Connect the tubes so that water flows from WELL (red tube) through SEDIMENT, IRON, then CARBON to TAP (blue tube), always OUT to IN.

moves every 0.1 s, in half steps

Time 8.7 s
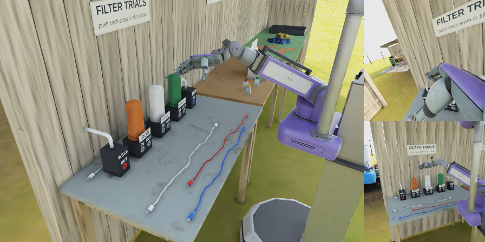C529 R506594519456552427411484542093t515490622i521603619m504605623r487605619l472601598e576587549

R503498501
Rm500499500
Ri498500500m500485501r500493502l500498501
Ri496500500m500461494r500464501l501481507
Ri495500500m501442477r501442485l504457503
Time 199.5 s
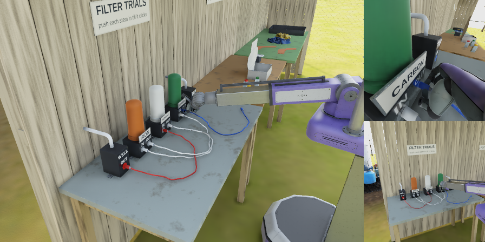C529 R504702641450585517532500595000t516538603i519562602m507532569r492529563l483531556e547657600

hold
hold
R506494499500498500500
hold
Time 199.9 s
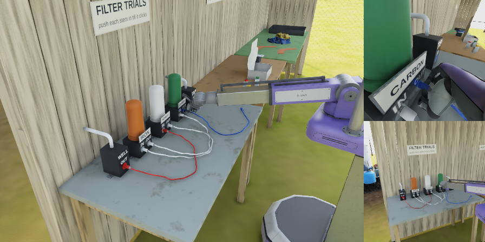C529 R504702641450585516531500595000t517538603i519561602m507532569r492529563l483531556e548656600

hold
R503496501
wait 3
R503498501
Rt505526477m500501500r500500499
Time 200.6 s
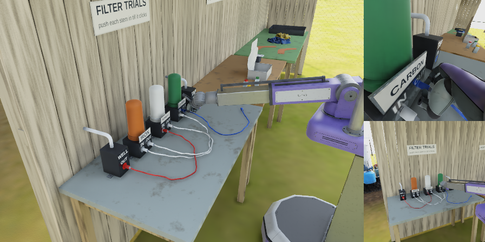C529 R504702641450585516531500595000t516538603i519561602m507532569r492529563l483531556e548656600

hold
hold
Rt503521486i504478485l500500501
Rt501506497i501493497r500500499l500500501
Rt500499500i500501500r499500500l500500499
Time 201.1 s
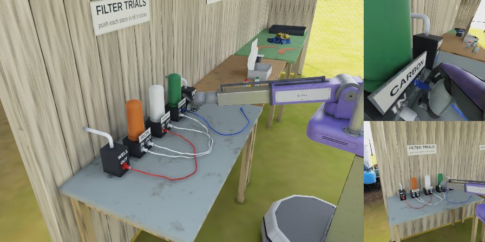C529 R504702641450585516531499595000t516537603i519562603m507533570r492529563l483531556e548657600

Rr499500500l501500500
Rt501499499i500500499r500500499
Ri500500499r501500500
Rt500497500i499502500
Rt500492501i499505501m500500506r500500503l500500505
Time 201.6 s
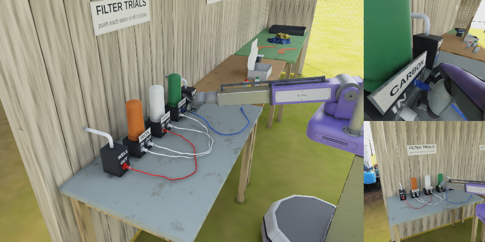C529 R504702641450585516531500595000t516534603i518565603m507533570r493529564l483531556e548657600

Rt500491502i498506502m500502509r499501509
Rt501495501i499503502m500502509l500501510
R506492499t501499500i500500501m499503509r499501505l500500505
R521476498i500498500m499502505r500501503l500501505
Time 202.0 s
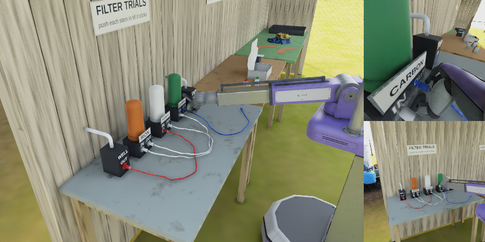C529 R505701641450585516530500595009t517527604i517569605m506535581r492530573l483531564e548656600

R541460502500506500500t500497499i500502500r500501503
R571454512500520500500t500496500i500504500m500501503r500501503
R592456524500534500500r500501503l500501502
R610466533500546500500l500501505
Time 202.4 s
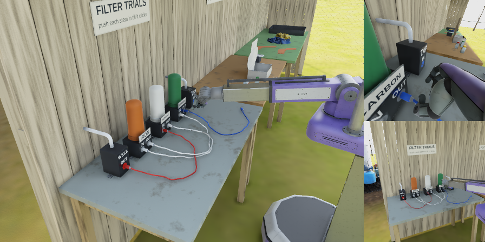C529 R518693644453585523544500590015t517524604i518572605m506536585r492531576l482532567e556650600

R621474538500554500500m500500502r500501502
R631484540500556500500l500500502
R637490538500554500500m500500502l500500501
R640494536500552500500
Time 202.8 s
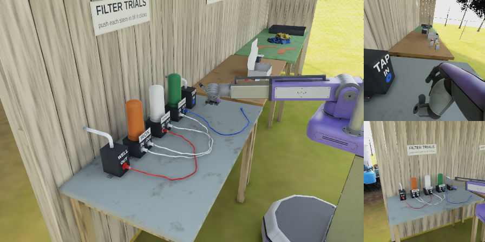C529 R543691651463585538572500570015t517524604i518573605m506536587r492532578l482532570e566647603

R641498533500552500500
R642502530499550498500
R641506529499552498500
R638510523499552498500
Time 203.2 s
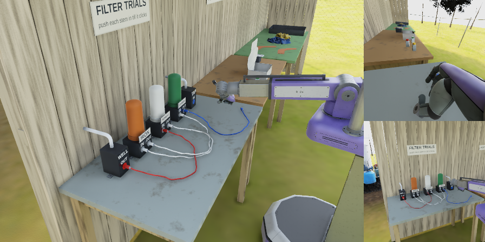C529 R569691657476585547590501543015t517524604i518573605m506536587r492532578l482532570e579647609

R632514520499552498500
R617518516499546498500
R595520511499538498500
R566522508500524500500
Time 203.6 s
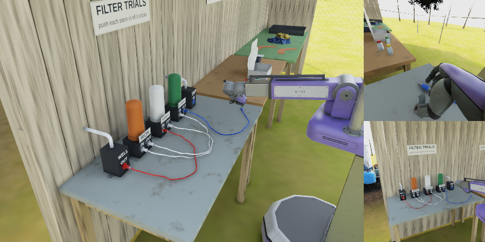C529 R588694660489585551598501520015t517524604i518573605m506536587r492532578l482532570e590649615

R540522505
R519514502500504500500
R507506501
hold
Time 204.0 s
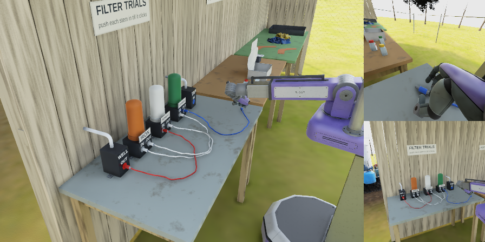C529 R593697660492585552599501514015t517524604i518573605m506536587r492532578l482532570e593652617

hold
R504500500
R516512505499502498500
R529528510
R531548514499502498500
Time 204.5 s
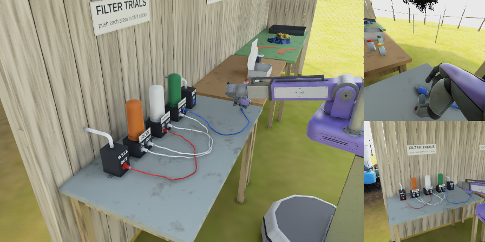C529 R596700661493585552599500514015t517524604i518573605m506536587r492532578l482532570e594654618

R525558510t500501500i500499500
R513552505t500502500i500498500
R507538501t500508498i500492498m500499497r500499497l500500498
R502518499t499500500i499500500m500501500r500500499l500500501
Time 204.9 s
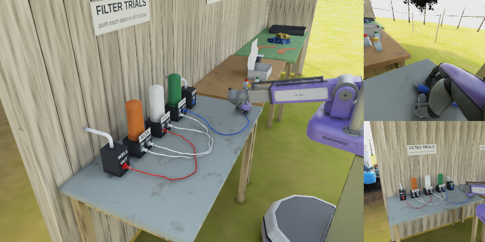C529 R599710662493585552599500513011t517526604i518570605m506536586r492532578l482532570e597662619

R502506499t501506498i501494498m500500498r500499498l500500499
Rt500496501i500503502m500501502r499500501l500500502
Rt500500501i500498502
Rt500502501i500497501
